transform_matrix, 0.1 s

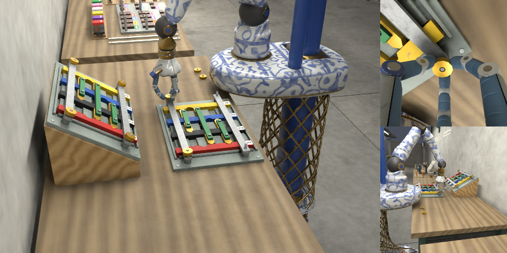R 410 165 56, -1 1 -100, 36 -93 -1, 23, tips 0 -21 145, 15 10 146, -15 11 146. Base. Camera 596 1616 784, -15 -85 -51, -98 18 0
matrix: 0.932 0.362 -0.012 0.410 0.362 -0.932 0.011 0.165 -0.007 -0.015 -1.000 0.056; gripper: 0.023; thumb: 0.000 -0.021 0.145; index: 0.015 0.010 0.146; middle: -0.015 0.011 0.146
base: 0.000 0.000 0.000

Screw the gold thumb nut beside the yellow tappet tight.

matrix: 0.989 -0.149 -0.013 0.407 -0.149 -0.989 0.010 0.167 -0.014 -0.008 -1.000 0.056; gripper: 0.009; thumb: 0.000 -0.019 0.144; index: 0.010 0.007 0.143; middle: -0.010 0.007 0.143
